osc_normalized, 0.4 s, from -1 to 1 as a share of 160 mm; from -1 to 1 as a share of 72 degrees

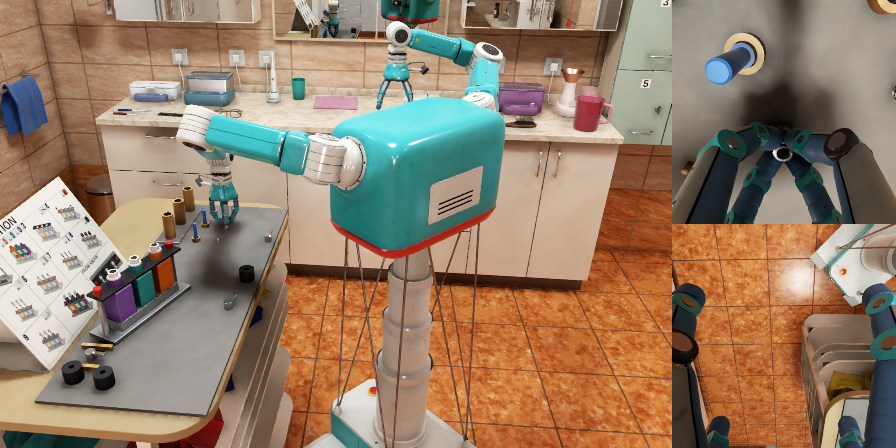R 391 -300 319, 0 0 -100, 0 100 0, 126, tips 0 -73 123, 72 0 123, 0 72 123, -72 0 123. L 504 291 37, 0 1 -100, 92 -38 0, 7, tips 0 10 123, 11 0 123, 0 -11 123, -10 0 123. Base. Camera -944 1055 868, 68 -56 -47, -64 -77 0

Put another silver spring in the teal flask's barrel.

[0.000, 0.000, 0.000, 0.000, 0.000, 0.000, -1.00, 0.000, 0.000, 0.000, 0.000, 0.000, 0.000, 0.000, 0.000, 0.000, 0.000, 0.000, 0.000, -0.013, 0.021, 0.350, 0.000, 0.000, 0.000, 1.00, 0.000, 0.000, 0.000, 0.000, 0.000, 0.000, 0.000, 0.000, 0.000, 0.000, 0.000, 0.000, 0.000, 0.000, 0.000]
